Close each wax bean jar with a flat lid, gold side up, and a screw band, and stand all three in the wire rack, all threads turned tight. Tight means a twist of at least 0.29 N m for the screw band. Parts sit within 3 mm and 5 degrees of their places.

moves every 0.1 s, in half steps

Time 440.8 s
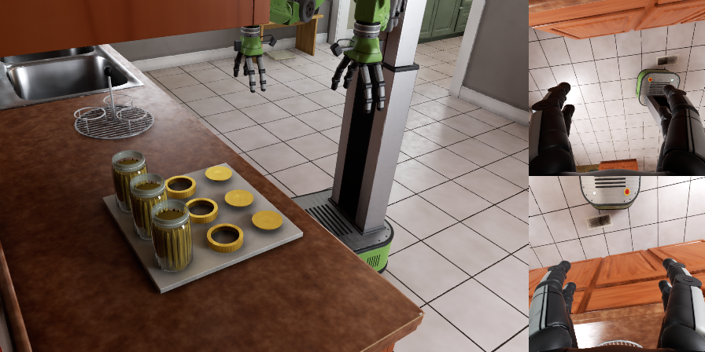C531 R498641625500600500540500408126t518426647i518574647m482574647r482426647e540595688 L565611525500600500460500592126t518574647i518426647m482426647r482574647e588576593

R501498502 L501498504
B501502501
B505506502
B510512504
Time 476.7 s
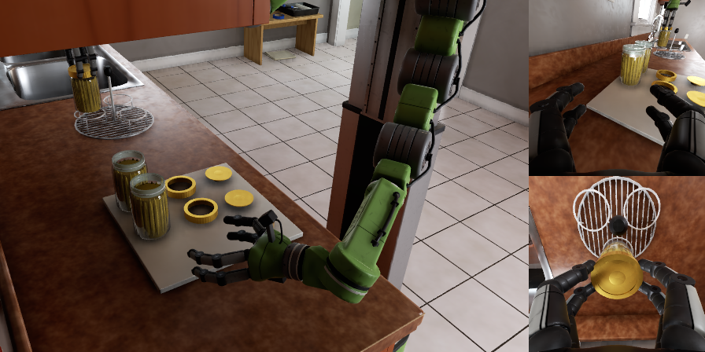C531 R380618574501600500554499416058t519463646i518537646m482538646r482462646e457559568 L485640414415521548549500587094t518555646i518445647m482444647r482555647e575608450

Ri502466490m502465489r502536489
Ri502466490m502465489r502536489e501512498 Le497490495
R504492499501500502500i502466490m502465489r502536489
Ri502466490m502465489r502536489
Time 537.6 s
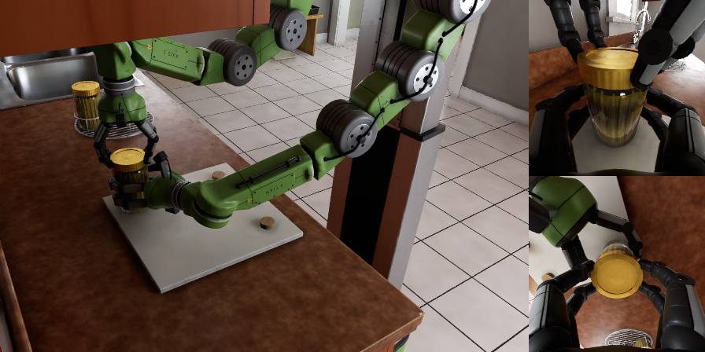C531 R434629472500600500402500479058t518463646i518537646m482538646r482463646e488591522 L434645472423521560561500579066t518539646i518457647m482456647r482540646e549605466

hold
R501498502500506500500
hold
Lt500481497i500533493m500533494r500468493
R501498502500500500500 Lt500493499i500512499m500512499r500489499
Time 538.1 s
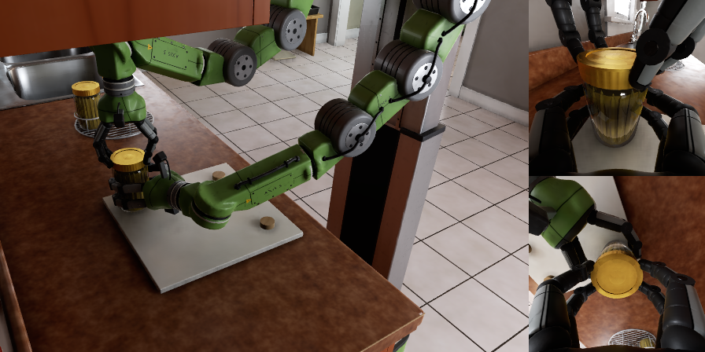C531 R434629472500600500402500480058t518463646i518537646m482538646r482462646e487591522 L435645472424521561563500578066t518539646i518457647m482455647r482540646e548604465

R501498502500494500500 L504498499t500501500i500499500m500499500r500500501
R501498502500490500500 L512496493t500501500i500499500m500499500r500501500
R503496503500490500500 L523494484t500502500i500499500m500499500r500501500
R503490503 L547488468t500502500i500499500m500499500r500501500
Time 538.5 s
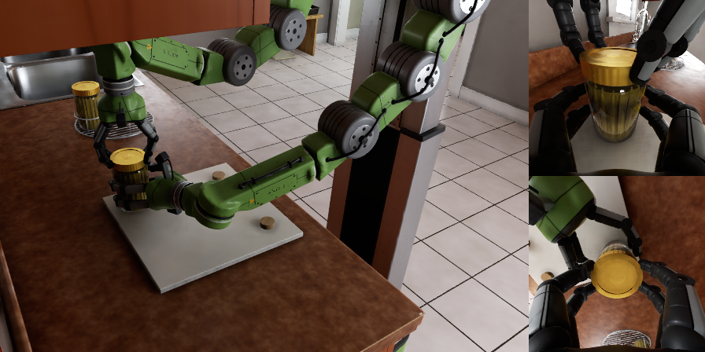C531 R434629472500600500404500474058t519463646i518537646m482538646r482462646e487591522 L436645471423521560561500579073t518543646i518453647m482453647r482542646e551605466

R503480503500494500500 L565482454t500505500i500496500m500495500r500506500
R501474513499484502500 L573478448t500512500i500490500m500490500r500511500
R498472529499468502500 L571478449t500512501m500490500r500512500
R491470552500446500500 L557482462i500495500m500495500
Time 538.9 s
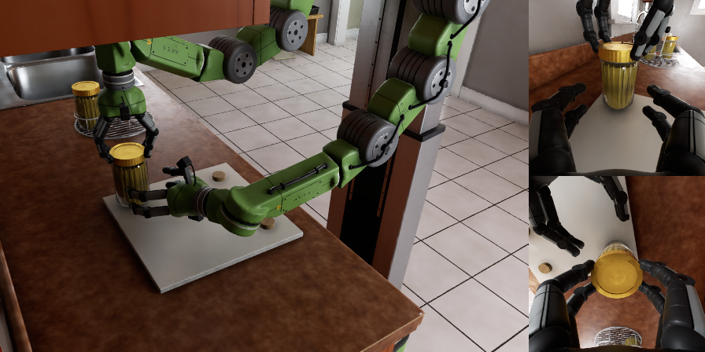C531 R434626474500600500407500462058t519463646i518537646m482538646r482462646e488590524 L449642460422521559560500580090t518552646i518446647m482445647r482551647e561609466

R488472570500426500500 L537488479t500503500i500499499m500500499r500504500
R482476586500410500500 L517494492
R479482594502400501500 Lm500501500
R478482600502394501500
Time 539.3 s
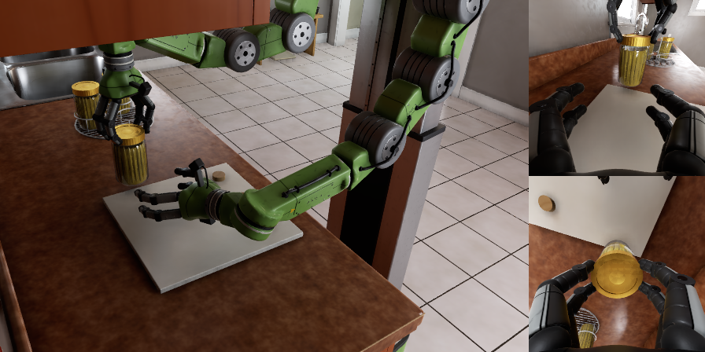C531 R430622490500600499445499416058t519463646i518537646m482538646r482462646e489586533 L454640457422521559560500580094t518555646i518445646m482445646r482555647e564610465

R481482603502388501500
R480480607500384500500
R479480609502382501500
R479482610502380501500e510448546 Le497500497
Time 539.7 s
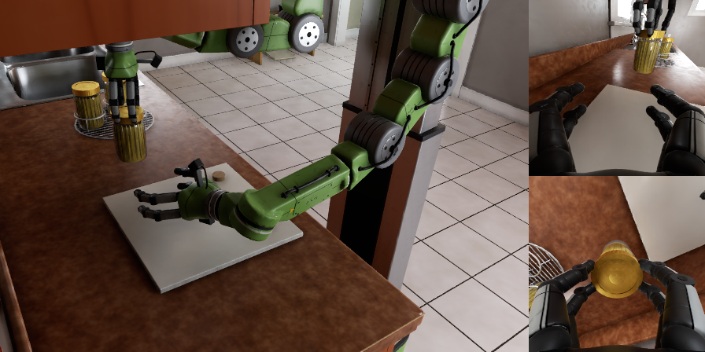C531 R425619512500600499523499403058t519463646i518537646m482538646r482462646e492580545 L454640457422521559561500580094t518555646i518445646m482445647r482555647e564610465

R479484610502380501500e501468542
R477484610502380501500e493486538
R477484610502380501500e488496536
R477482608502380501500e484494535
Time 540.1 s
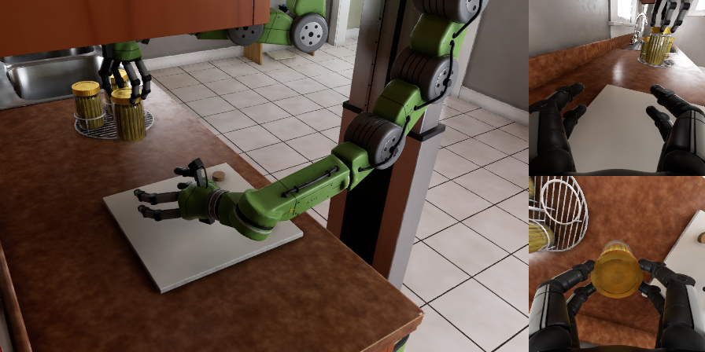C531 R420617535500600499589499454058t519463646i518537646m482538646r482462646e492576553 L454640457422521559560500580094t518555646i518445646m482445647r482555647e564611465

R480484607502382501500e486492535
R481486605502384501500e484488535 Le497498497
R479486602501388502500e480488534
R481492596499394502500
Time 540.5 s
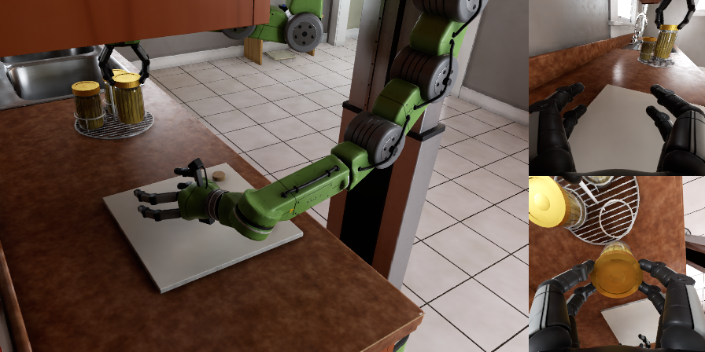C531 R415615556501600499594500534058t519463646i518537646m482538646r482462646e489574561 L454640457422521559560500580094t518555646i518445646m482445647r482555647e564611465

R484494587499400502500
R487500573502412501500e484492527
R489502559501428502500e486500521
R496502536501454502500e490500512
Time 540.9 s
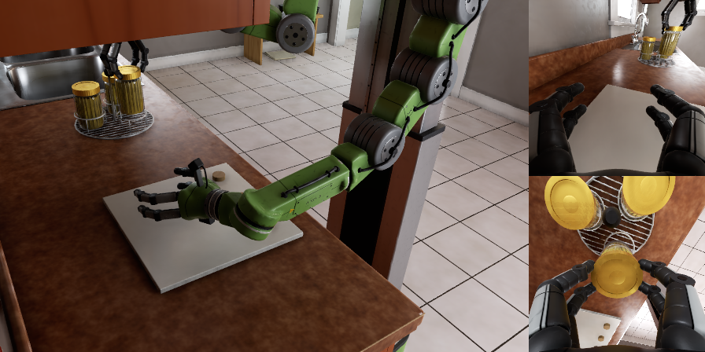C531 R412617572501600500556500583058t519463646i518537646m482538646r482462646e486572567 L454640457422521559560500580094t518555646i518445646m482445647r482555647e564612465

R499498516501476502500
Ri501464489m501464489r501536489
hold
R504492499
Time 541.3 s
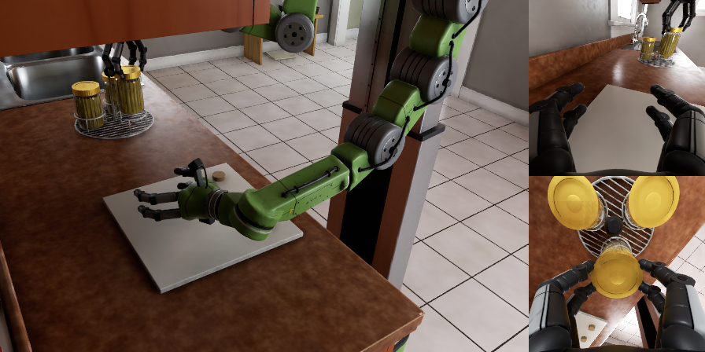C531 R411618575500600500546500589058t519463646i518537646m482538646r482462646e486572568 L454640457422521559560500580094t518555646i518445646m482445647r482555647e564611465

hold
hold
R504492501500500500500
hold
L507498498
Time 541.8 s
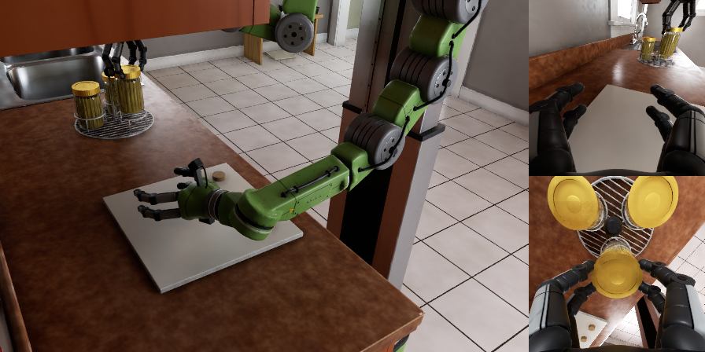C531 R411617575500600500546500589058t519463646i518537646m482538646r482462646e486572568 L454640457422521559560500580094t518555646i518445646m482445647r482555647e564611465

hold
L504496499
R504494499
hold
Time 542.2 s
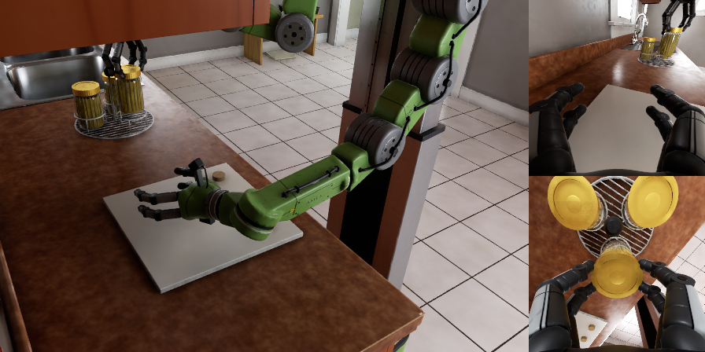C531 R411617575500600500546500589058t519463646i518537646m482538646r482462646e486572568 L454640457422521559560500580094t518555646i518445646m482445647r482555647e564611465

R504496499
R505498497i501464489m501464489r501536489
R505506495i501464489m501464489r501536489
R505516495i501464489m501464489r501536489
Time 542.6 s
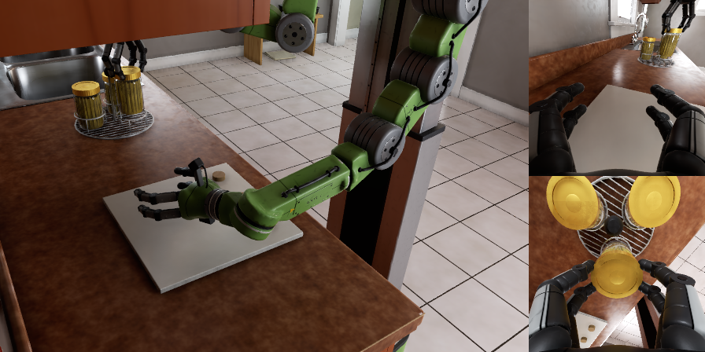C531 R411619574500600500546500589058t519463646i518537646m482538646r482462646e486573567 L454640457422521559560500580094t518555646i518445646m482445647r482555647e564611465

R505526497i501464489m501464489r501536489
R504534499i501464489m501464489r501536489
R504534499i501464489m501464489r501536489
R504530499i501464489m501464489r501536489
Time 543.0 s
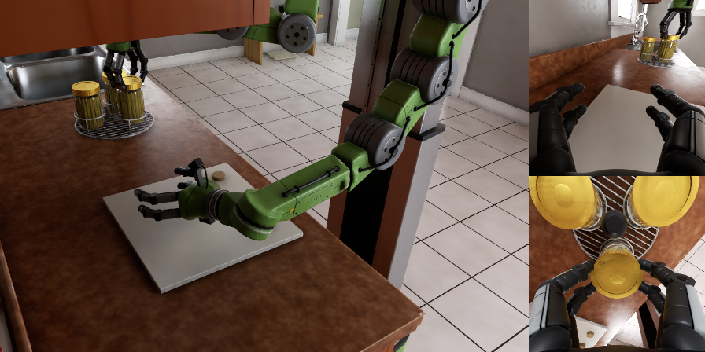C531 R411626574501600500546500589058t519463646i518537646m482538646r482462646e487577567 L454640457422521559560500580094t518555646i518445646m482445647r482555647e564611465

R504520499i501464489m501464489r501536489
R504512499i501464489m501464489r501536489
Ri501464489m501464489r501536489
R504496499i502464489m502464489r502536489
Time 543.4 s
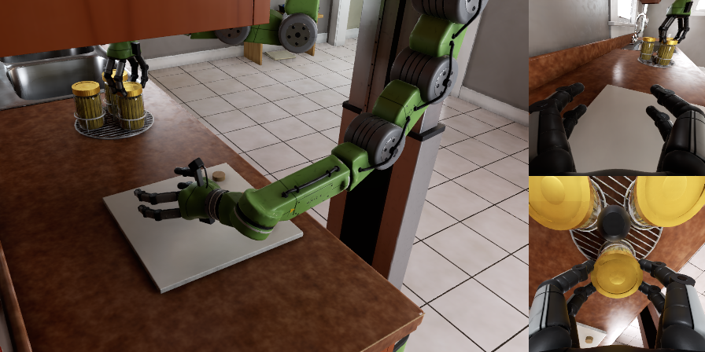C531 R411630574500600500546500589058t519463646i518537646m482538646r482462646e487580567 L454640457422521559560500580094t518555646i518445646m482445647r482555647e564611465

Ri502464489m502464489r502536489
Ri502464489m502464489r502536489
Ri502464489m502464489r502536489
R504500501t500513498i501481497m501481497r501519497
R502498501t500499500i500499500m500499500r500501500
R504488499i500501500m500501500r500499500
R504474499t500499500i500501500m500501500r500499500
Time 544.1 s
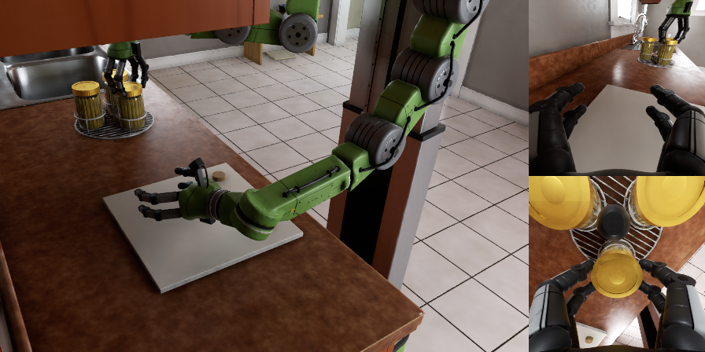C531 R411630574500600500546500589062t519461646i518539647m482539647r482460647e487580567 L454640457422521559560500580094t518555646i518445646m482445647r482555647e564611465

R509452490t500499500i500501500m500502500r500499500
R522434473t500498500i500502500m500502500r500498500
R541438449t500492500i500508500m500508500r500492500e524482480
R556456429
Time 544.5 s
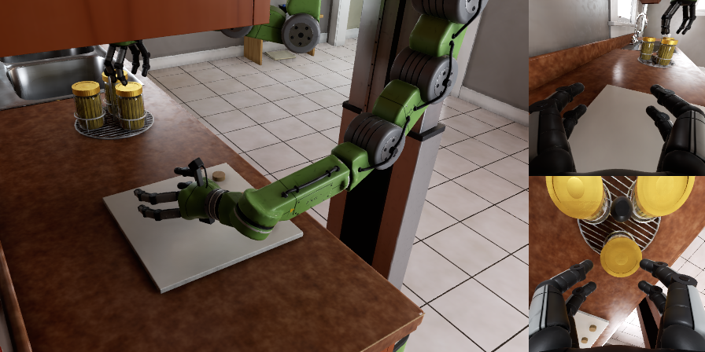C531 R415619569499600500546500589067t519458646i518542647m482542647r482458647e490575565 L454640457422521559560500580094t518555646i518445646m482445647r482555647e564611465

R556476427e532518474 Le495488496
R543488444t499498500e518522480
R526494468
hold
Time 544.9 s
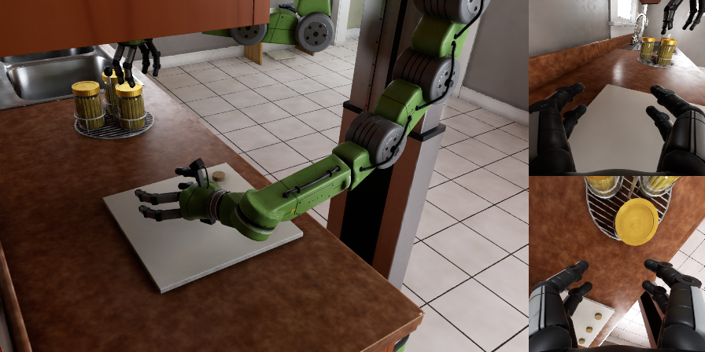C531 R423615557499600500546500589078t518453646i518547647m482547647r482453647e496579561 L454640457422521559560500580094t518555646i518445646m482445647r482555647e564610465

hold
R502500501
hold
hold
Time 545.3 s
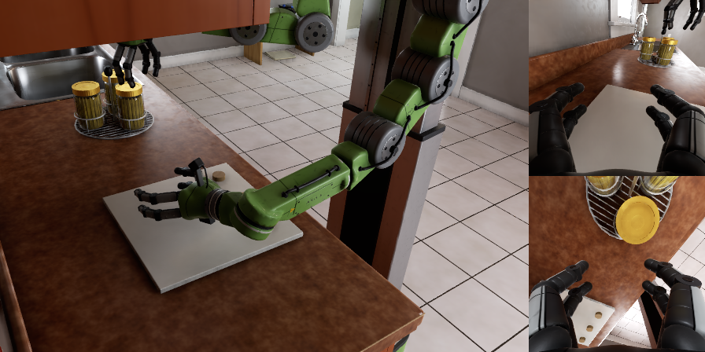C531 R423615557500600500546500589078t518453646i518547646m482547647r482453647e496578561 L454640457422521559560500580094t518555646i518445646m482445647r482555647e564610465

hold
R505498497
hold
hold
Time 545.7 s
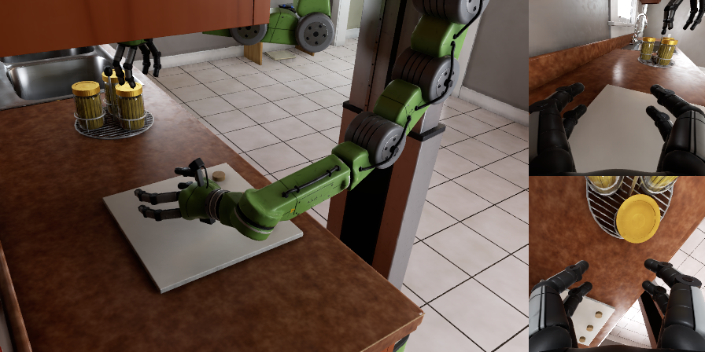C531 R424615557500600500546500589078t518453646i518547646m482547647r482453647e496578561 L454640457422521559560500580094t518555646i518445646m482445647r482555647e564610465

hold
hold
hold
hold
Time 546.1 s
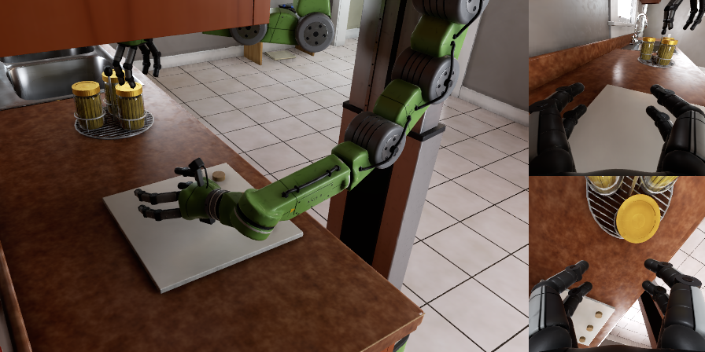C531 R424615557500600500546500589078t518453646i518547646m482547647r482453647e496578561 L454640457422521559560500580094t518555646i518445646m482445647r482555647e564610465

hold
hold
hold
hold
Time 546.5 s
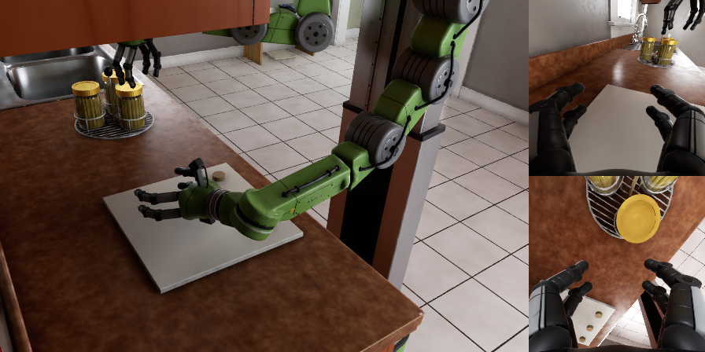C531 R424615557500600500546500589078t518453646i518547646m482547647r482453647e496578561 L454640457422521559560500580094t518555646i518445646m482445647r482555647e564610465

done
